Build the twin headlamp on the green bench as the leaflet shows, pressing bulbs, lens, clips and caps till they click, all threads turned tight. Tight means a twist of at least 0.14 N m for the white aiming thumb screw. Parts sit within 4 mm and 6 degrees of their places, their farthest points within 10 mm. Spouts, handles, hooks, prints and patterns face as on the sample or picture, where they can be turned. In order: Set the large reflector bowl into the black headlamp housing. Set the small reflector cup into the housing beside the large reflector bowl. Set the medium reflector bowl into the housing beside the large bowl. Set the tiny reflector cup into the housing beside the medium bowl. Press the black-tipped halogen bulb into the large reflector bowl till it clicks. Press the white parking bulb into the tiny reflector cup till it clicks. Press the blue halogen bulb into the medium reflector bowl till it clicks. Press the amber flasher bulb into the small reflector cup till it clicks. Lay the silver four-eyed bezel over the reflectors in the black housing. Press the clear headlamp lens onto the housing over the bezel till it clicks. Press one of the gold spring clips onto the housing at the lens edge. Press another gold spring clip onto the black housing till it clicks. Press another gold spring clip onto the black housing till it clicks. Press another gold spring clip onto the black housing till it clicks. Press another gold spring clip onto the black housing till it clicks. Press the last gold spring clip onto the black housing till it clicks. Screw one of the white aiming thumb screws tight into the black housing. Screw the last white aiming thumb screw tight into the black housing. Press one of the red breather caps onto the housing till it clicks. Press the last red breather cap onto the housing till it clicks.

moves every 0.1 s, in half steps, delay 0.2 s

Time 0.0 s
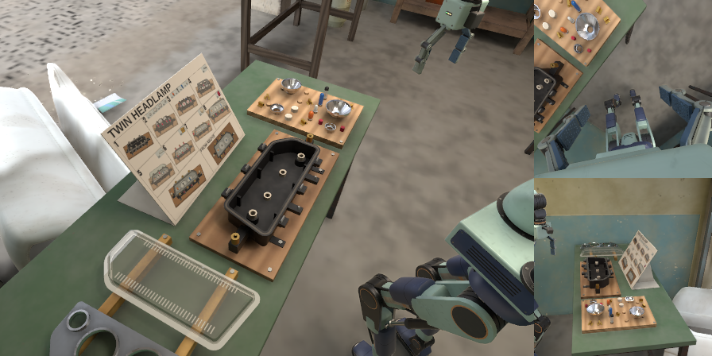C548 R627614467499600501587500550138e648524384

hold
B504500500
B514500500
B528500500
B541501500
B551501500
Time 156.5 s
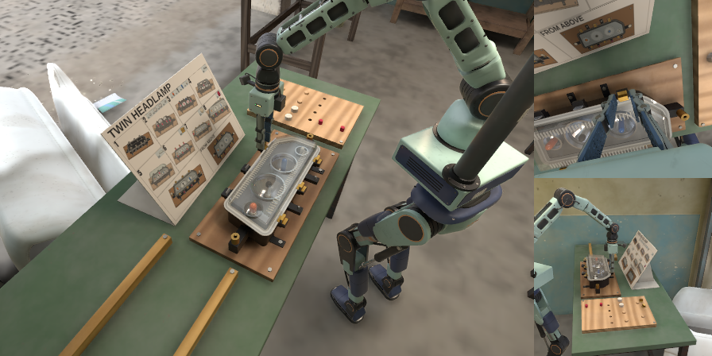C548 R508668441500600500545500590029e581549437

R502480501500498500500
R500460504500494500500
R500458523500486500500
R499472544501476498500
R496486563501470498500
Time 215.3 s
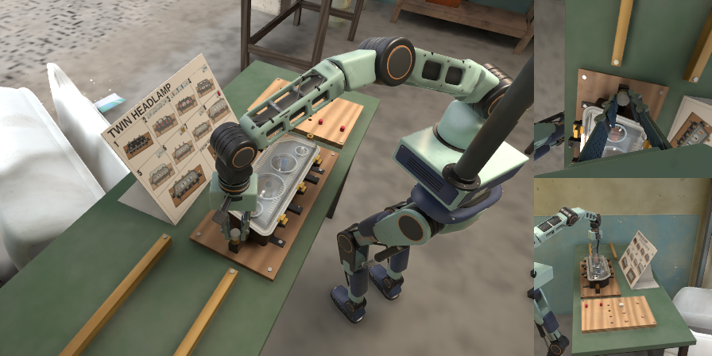C548 R493672360500600500404500529025e565582405

R502502501501608503500
R502502501501608503500
R502502501502606501500
R502502501502606501500
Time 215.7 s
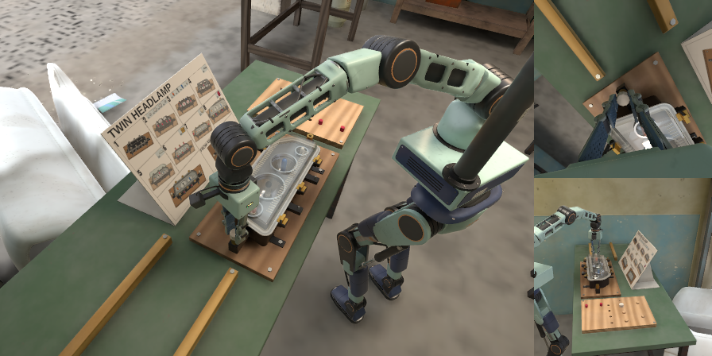C548 R492672360499600500455500589025e567580403

R502502501502606501500
R502502501502608501500
R502502501502606501500
R502502501502606501500e505498491
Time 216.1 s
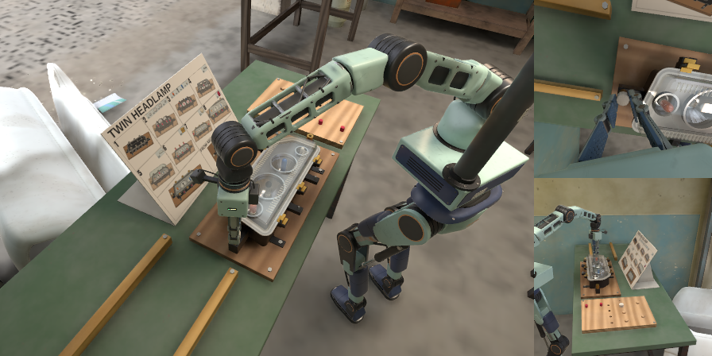C548 R492672360499600500523501597025e568579399

R502502501502608501500
R502502501500608500500
R502502501500608500500
R502502501500606500500
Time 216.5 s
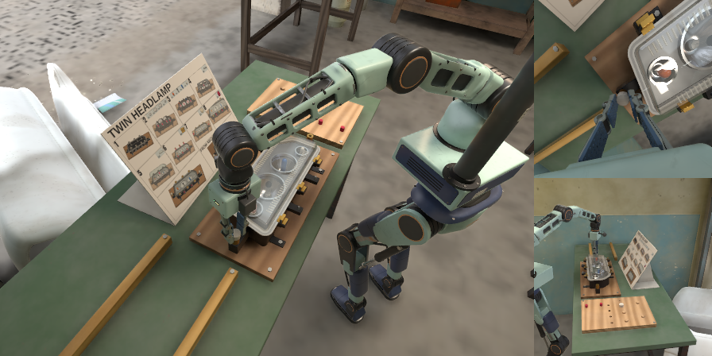C548 R493672360499600500586501551025e570579397

R502502501500606500500
R502502501500604500500
R502502501500592500500
R502502501500574500500
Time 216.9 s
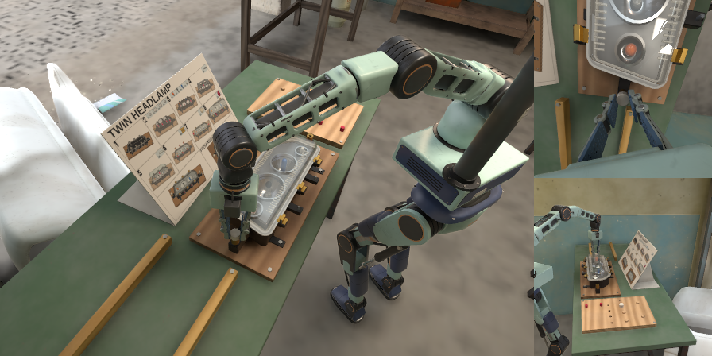C548 R493672360499600500597501475025e571579394

R499502502500542500500
hold
hold
R499502502502498501511
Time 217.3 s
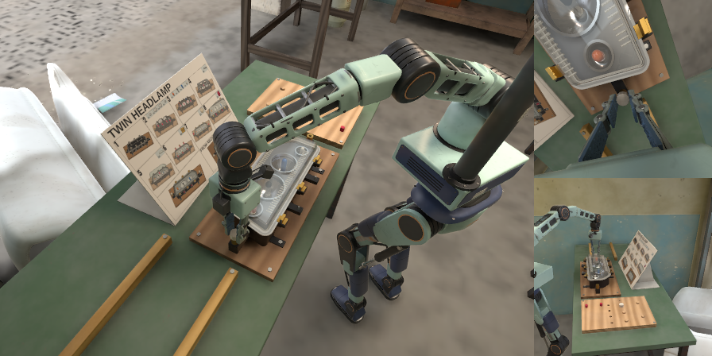C548 R493672360499600500576501435025e571579392

hold
R500502500500500500500
hold
R500498500500496500500
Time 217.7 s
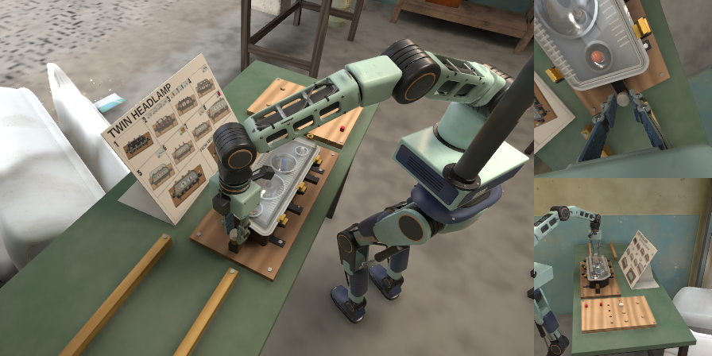C548 R493673360499600501577501436036e572580392

R500498500500470500500
R500500500500442500500
R500500500500418500500
R500500500500402500500
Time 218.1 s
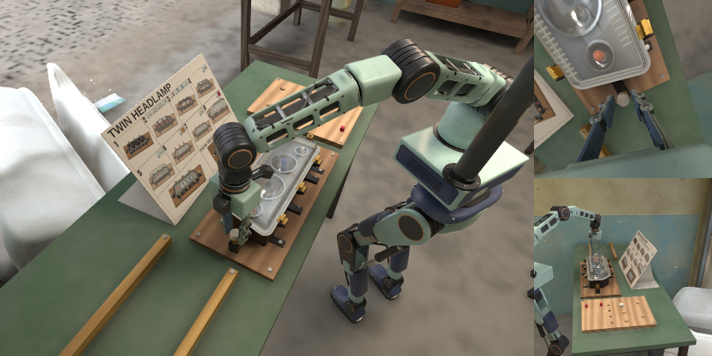C548 R493672360499600501589501454036e571579393

R500500500500394500500
R500500500501392498500
R500500500501392498500
R500500500501394498500
